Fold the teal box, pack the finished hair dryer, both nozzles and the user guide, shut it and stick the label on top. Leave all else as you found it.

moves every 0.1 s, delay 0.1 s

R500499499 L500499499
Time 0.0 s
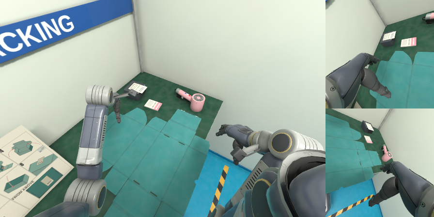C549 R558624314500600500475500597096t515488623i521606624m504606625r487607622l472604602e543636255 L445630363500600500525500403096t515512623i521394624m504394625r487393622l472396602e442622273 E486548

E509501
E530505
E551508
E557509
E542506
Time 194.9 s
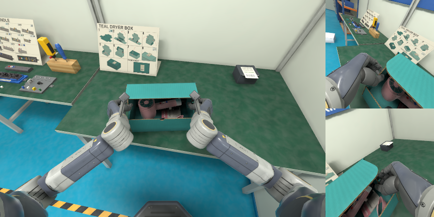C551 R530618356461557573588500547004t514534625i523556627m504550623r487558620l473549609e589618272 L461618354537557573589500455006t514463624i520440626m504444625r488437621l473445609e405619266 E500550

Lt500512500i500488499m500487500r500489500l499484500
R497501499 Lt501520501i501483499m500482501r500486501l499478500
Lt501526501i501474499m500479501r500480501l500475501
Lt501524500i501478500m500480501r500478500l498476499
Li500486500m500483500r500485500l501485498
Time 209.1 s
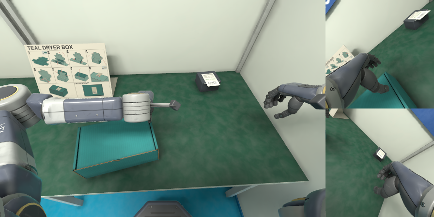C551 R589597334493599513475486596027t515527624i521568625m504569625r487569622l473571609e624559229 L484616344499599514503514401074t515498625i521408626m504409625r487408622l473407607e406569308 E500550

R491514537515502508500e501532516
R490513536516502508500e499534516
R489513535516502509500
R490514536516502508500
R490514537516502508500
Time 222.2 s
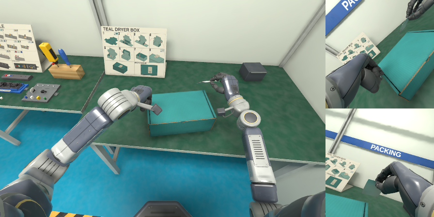C551 R552609379463547580508415553000t515540624i521551625m505554625r488555621l472550609e570632250 L483615352512596524468526409000t521455580i518452624m506457575r490460566l478461560e408613282 E500550

R467499476t501506498i500495498 L497498509506516497500
R468500476500501500500 L497497509505516497500
R469500476 L497497510505515497500e485491496
R468500476i499495498 L497498511506515497500
R468500476500500499500 L497498511506516497500
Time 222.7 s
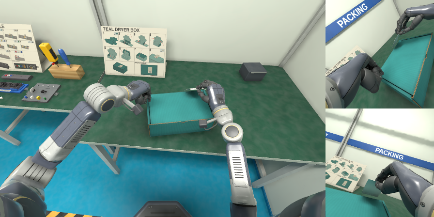C551 R535609367464546581509415553000t515540623i521551625m505554625r488555621l472550609e548635238 L482614358525593528445537425000t521455580i518452624m506457575r490460566l478461560e401610278 E500550

R468500476500501499500e453492475 L497498510505516497500
R469500476500501500500e456488474 L497498510505516497500
R471500477 L497497509505514497500
R483501485 L499497505504509498500
R496500495
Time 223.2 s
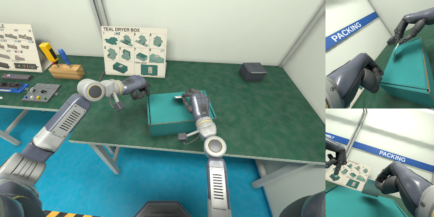C551 R518609354465547581509415553000t515540623i520551625m505554625r488555621l472550609e530629225 L481613364538588528430547446000t521455580i518452624m506457575r490460566l478461560e399606280 E500550

L502500499
hold
hold
R500500498
L502499499
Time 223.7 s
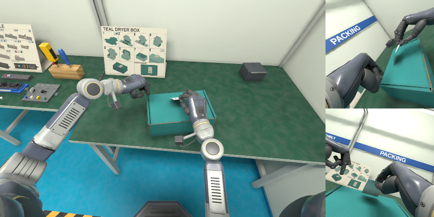C551 R518610354465547581509415553000t515540623i520551625m505554625r488555621l472550609e530629225 L481613364538588528429547448000t521455580i518452624m506457575r490460566l478461560e399607279 E500550

R501500499 L503499499
hold
hold
hold
R500509502 L513501502
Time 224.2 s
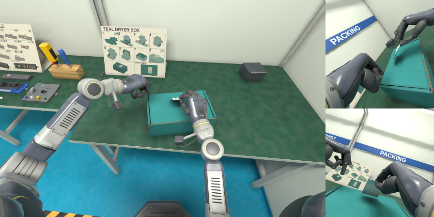C551 R518610354465547581509415553000t515540623i520551625m505554625r488555621l472550609e530630225 L482613365538588528429547448000t521455580i518452624m506457575r490460566l478461560e399606280 E500550

R500518504499499500500 L526503507
R501520501498499500500 L532505509e512495520
R502518497498500500500 L531505509500499500500
R501517495497500500500 L530504508
R500515494496500499500 L530503507
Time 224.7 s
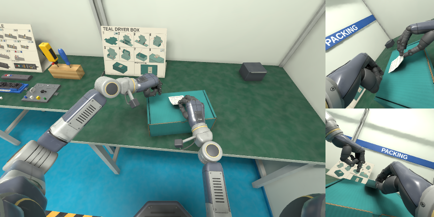C551 R518620354465550579508418556000t515540623i520551625m505554625r488555621l472550609e533630224 L498615370538588527429547447000t521455580i518452624m506457575r490460566l478461560e406604290 E500550

R500513496493500499500 L528504507
R500509498491500499500 L527504508
R501505499492500499500 L527510506
L527518503e517501509
Rt500508497 L521522501500499500500
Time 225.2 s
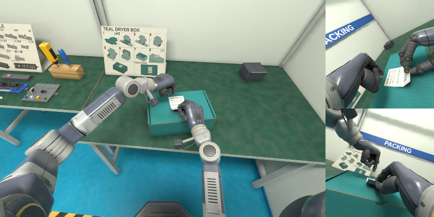C551 R518624353465560572507425565000t515540623i520551625m505554625r488555621l472550610e527628224 L512621373538588527429547447000t521455580i518452624m506457575r490460566l478461560e416604297 E500550

L512519500
R501500499t500507498 L506517497
Rt500508497 L501515497
Rt500509497i500494498m500497499 L500510498
Rt500507498i500496499m500498500 Li500502499
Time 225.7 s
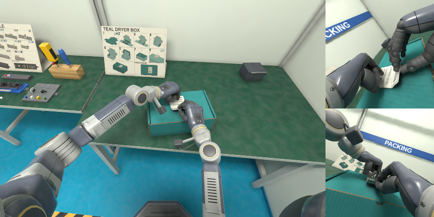C551 R518625353465560573507425565000t515540623i521551625m505554625r488555621l472550610e527628224 L515629373538588528430548447000t521455580i518452625m506457575r490460566l478461560e419607296 E500550

hold
Li500502500
Ri499495498m500497499l500499500
hold
R501500500
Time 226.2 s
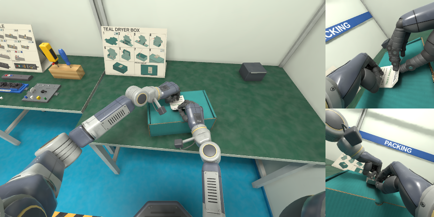C551 R518625353465560573507425565000t515540624i520551625m505554625r488555621l472550610e527628224 L515629373538588528430548447000t521455580i517452625m506457575r490460566l478461560e419608296 E500550

R502501501 Li500502499
hold
Rt501509497i500494498l501499499
Rt501511496m500497498
Rt501512495i500493497m500496498
R501500500t500508497i500495498m500498499
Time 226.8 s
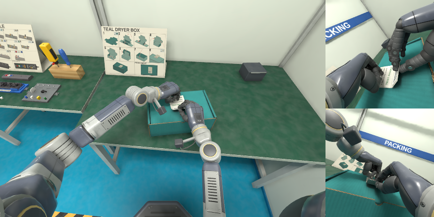C551 R518625354465559572507425565000t516541623i521551625m505554625r488555621l472549609e528629225 L515629373538588528430548447000t521455580i517452624m506457575r490460566l478461560e419608296 E500550

R501499500t500502500i500499500m500499500l500500501
R501498499t500499500i500501500m500501500r500501500l500501500 L500503499500500501500i500503499
R501498499t500497500i500503500m500503500r500503500l500502500
R501497498t500496500i500505500m500504500r500504500l500504500
R501496495t499494500i499508500m500506500r500506500l500507500 Li500503499
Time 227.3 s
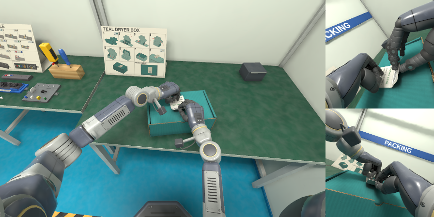C551 R518624353465560572507425565004t516537624i521554625m505557625r488558621l472552609e527628225 L515629373538588529430548447000t521455580i517452624m506457574r490460566l478461560e419608295 E500550

R501496492t499484500i500514500m500512500r500512500l500520500 Li500504498
R501494489t499473499i500517500m500520500r500517501l500526500 Li501505498
R505493487500498500500t500463498i500522501m500523501r500522501l500525501 Li501505498
R515491490500494500500t501468498i500528500m500524500r500525501l500525498 L500503499
R526488497500490500500t500476499i500531500m500525500r500525501l499523494 Li501505498
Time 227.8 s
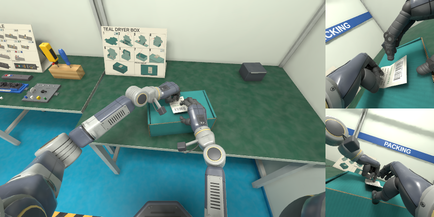C551 R521621349463560571504424565067t515500623i520581626m505583626r488584622l471585610e527627222 L515629373538588529430548447000t521455580i518454624m506457574r490460566l478461560e419608296 E500550

R536486502500489500500m500523500r500519499l502516494 Li501507497
R544486505500490500500r500512499l502509496 L500501499i501507497
R546485507500491501500t500499500i500504499m500507499r500508499l501507497 L500494499i501507497
R547486509500491501500l499506497 L500489495i501507497
R548486510500491500500l499504498 L502490481i500500501
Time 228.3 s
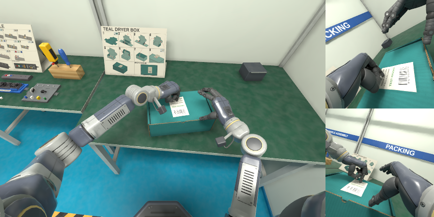C551 R544613351449559563492425565096t515488623i521604625m504606625r488606622l473602604e547635238 L515627372538588528430547447000t521456580i519460621m506457574r490460566l478461560e418607295 E500550

R549485509500491500500 L502499472i499495502
R548485509500492500500e556492527 L502509479
R548486510500492500500 L501513491i500498501
R548487510500492500500
R542487509500493500500 L500503499
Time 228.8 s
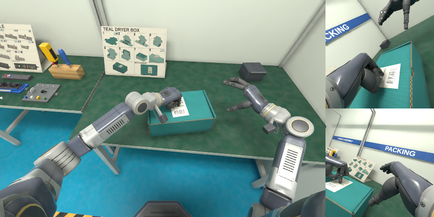C551 R573605357439559552481425563096t515488623i521605624m504606625r488607622l472605602e576630254 L516630364538588529430547447000t521456580i518455624m506457575r490460566l478461560e417612290 E500550

R523492505500496500500 Li499497501
L500501499i499496501
L499494499e498494505
L500488495i499496501
L502491480i499497501
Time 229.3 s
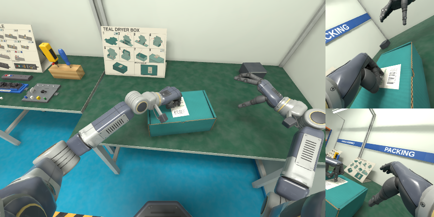C551 R576604358438559551479425562096t515488623i521605624m504606625r488607622l472605602e582627257 L516627362538588528430547447000t521456580i517454624m506457575r490460566l478461560e417611290 E500550

L503499470i500498501
L502508478
L501513491
L500509498
hold
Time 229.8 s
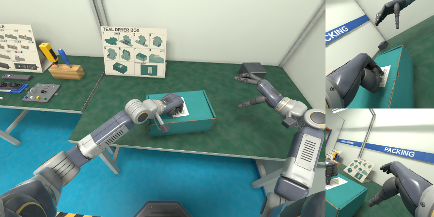C551 R576604358438559551479425562096t515488623i521605624m504606625r488607622l472605602e582627257 L517630355538588529430547447000t521456580i518452625m506457574r490460566l478461560e417617284 E500550

hold
hold
L499502500
R499499499 Li499501500
hold
R499499499
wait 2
L498485499
L494470499499500501500
L482468495499498503500i500499500e488487509
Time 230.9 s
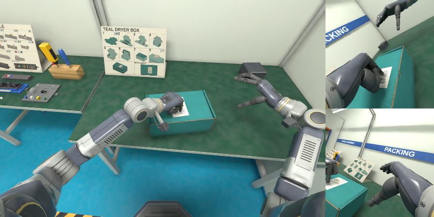C551 R576604358438559551479425562096t515488623i521605624m504606625r488607622l472605602e582627257 L515622354537589528429546446000t521456580i517453624m506457574r490460566l478461560e416615286 E500550

L469476491498497506500
L460483489497496507500
L457486489496496508500
L457488490496496508500i500498501
L457488490497496508500e477487493
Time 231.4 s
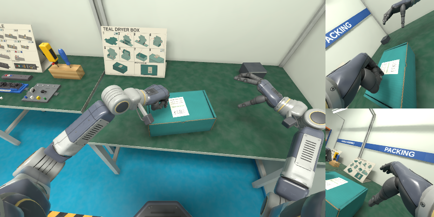C551 R576603358438559551479425562096t515488623i521605624m504606625r488607622l472605602e582627257 L493614349522594525429533438000t521456580i518454624m506457574r490460566l478461560e405610283 E500550

L456489489497496509500e477485492
L457489489496495509500e479485492
L457488489496495508500e480485492
L457488490496496508500e480485491
L457489490496496508500e481485490
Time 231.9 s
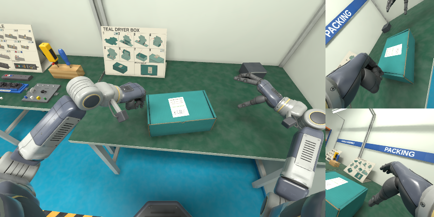C551 R576604358438559551479425562096t515488623i521605624m504606625r488607622l472605602e582627257 L468608343505598520430517430000t521456580i518452625m506457574r490460566l478461560e393602278 E500550

L460490490497496508500e483485490
L476494493498498505500
L492497497
hold
hold
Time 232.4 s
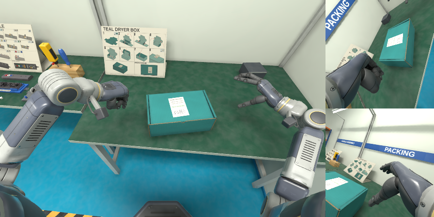C551 R576603358438559551479425562096t515488623i521605624m504606625r488607622l472605602e582627257 L459606341499598517431512428000t521456580i518452625m506457574r490460566l478461560e389598274 E500550

hold
hold
L500500500
L499500500
hold
hold
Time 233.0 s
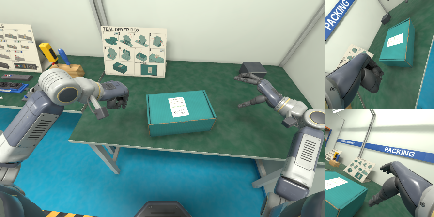C551 R576603358438559551479425562096t515488623i521605624m504606625r488607622l472605602e582627257 L459606341499598517431512428000t521456580i518452625m506457574r490460566l478461560e389598274 E500550

hold
Lt500500502i499497501
Lt499502518i499485504m500499511r500501505l500501501
Lt497519538i500463504m499487533r499498526l501503514
Lt495542541i502453501m498456548r498472551l499490538
Lt496552525i504457496m498442538r498443549l494457546
Lt497540507m499450517r499442529l493437529
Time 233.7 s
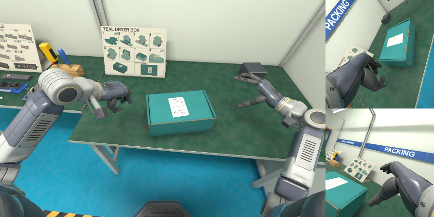C551 R576603358438559551479425562096t515488623i521605624m504606625r488607622l472605602e582627257 L459606341499598517431512428077t516499625i519404627m504410626r488423622l475439606e389598274 E500550

Lt499519499i502487497r499459505l496445505
Lt500507498i501493498m500490499r500483498l500476496
Lr500491498l500490495
Lm500499500
Lr500498500
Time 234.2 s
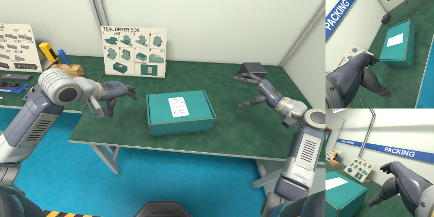C551 R576603358438559551479425562096t515488623i521605624m504606625r488607622l472605602e582627257 L459606341499598517431512428096t516512623i521395624m504394625r488393621l472397603e389598274 E500550

hold
hold
hold
hold
hold
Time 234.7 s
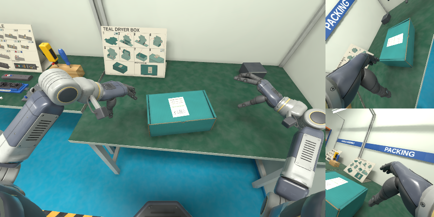C551 R576603358438559551479425562096t515488623i521605624m504606625r488607622l472605602e582627257 L459606341499598517431512428096t515512623i521395624m504394625r488393622l472396602e389598274 E500550

hold
hold
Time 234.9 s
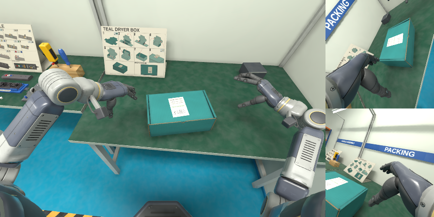C551 R576603358438559551479425562096t515488623i521605624m504606625r488607622l472605602e582627257 L459606341499598517431512428096t515512623i521395624m504394625r488393622l472396602e389598274 E500550

hold
hold
hold
hold
hold
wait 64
done
